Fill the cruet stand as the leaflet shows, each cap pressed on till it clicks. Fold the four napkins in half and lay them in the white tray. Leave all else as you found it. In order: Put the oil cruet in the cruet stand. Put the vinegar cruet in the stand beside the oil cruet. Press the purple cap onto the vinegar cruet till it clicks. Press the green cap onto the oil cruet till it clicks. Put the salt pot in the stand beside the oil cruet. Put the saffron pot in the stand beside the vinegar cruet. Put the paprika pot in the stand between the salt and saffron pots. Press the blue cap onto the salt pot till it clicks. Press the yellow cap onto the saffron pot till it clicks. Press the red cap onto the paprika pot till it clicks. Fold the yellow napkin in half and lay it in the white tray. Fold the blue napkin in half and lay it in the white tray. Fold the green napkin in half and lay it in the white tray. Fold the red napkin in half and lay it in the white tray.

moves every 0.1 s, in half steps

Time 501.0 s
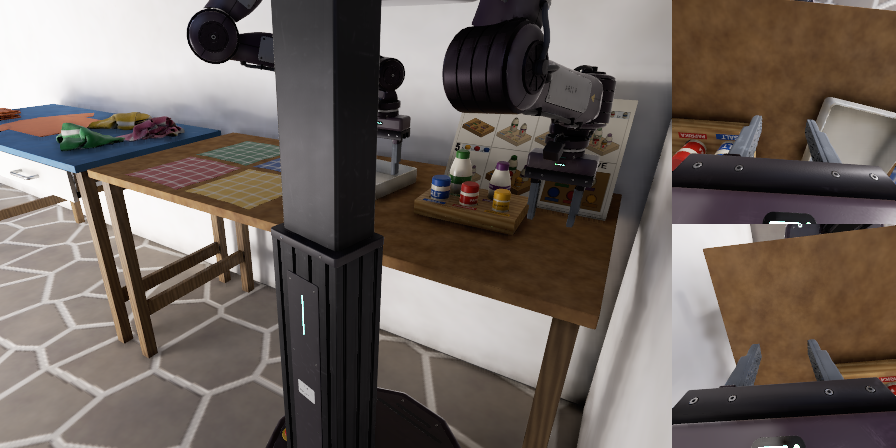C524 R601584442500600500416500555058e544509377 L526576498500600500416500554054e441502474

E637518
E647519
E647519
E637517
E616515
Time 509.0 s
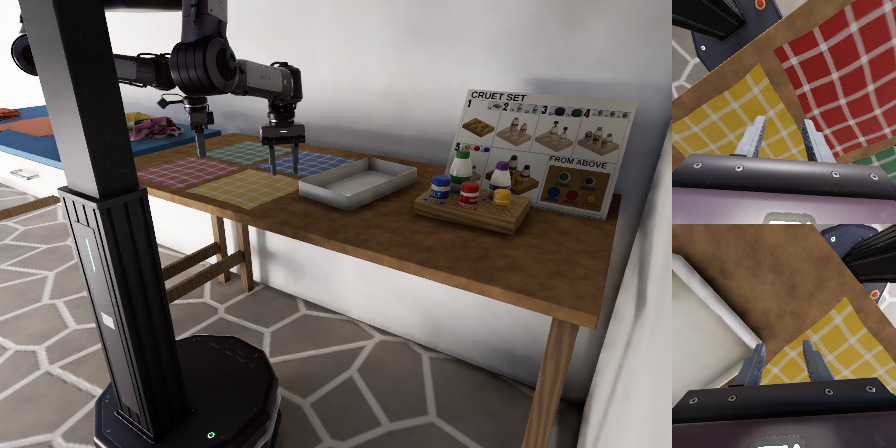C524 R463588530500600500404500471046e443514448 L398584565500600500468500595046e320512526

R488506518500474500500 L517510508500534500500
R487506516502472499500 L517510508502534499500
R488504515502472499500 L516510506502534499500
R488504515500474500500 L515510509500534500500
R488504518500474500500 L517510508500536500500
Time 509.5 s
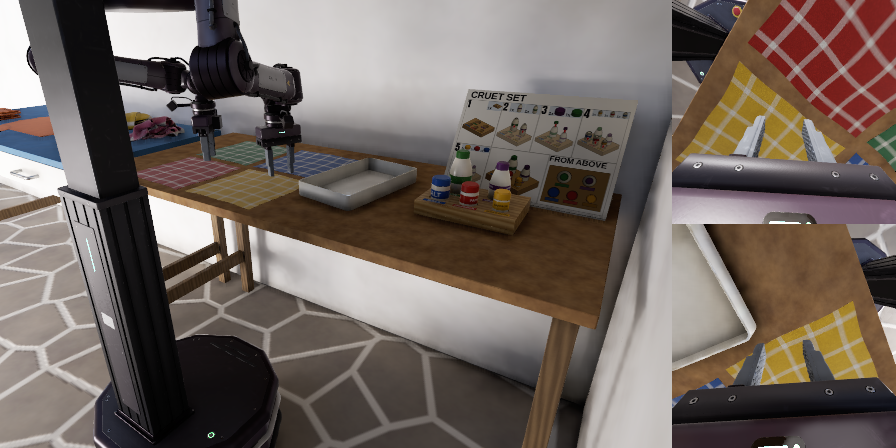C524 R460589535500600500415500447046e450515452 L403587567500600500501500600046e324515531

R488506518500472500500 L517510508500536500500
R489506517500472500500 L517508508500534500500
R489504517500474500500 L517508508500534500500
R487504516501474502500 L517510508500534500500
R487504516501474502500 L515510509499534498500
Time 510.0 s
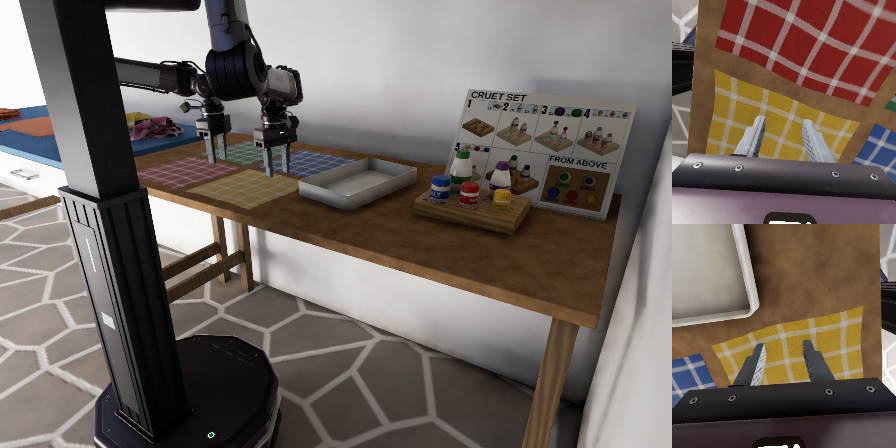C524 R457591540500600500432500427046e454516457 L409590570500600500535500594046e330517538

R487504516500474500500 L514510507499534498500
R489504512500478500500 L513508506500526500500
R494502509500486500500 L508506504500518500500
R496500505500492500500 L503502501500510500500
R497500499
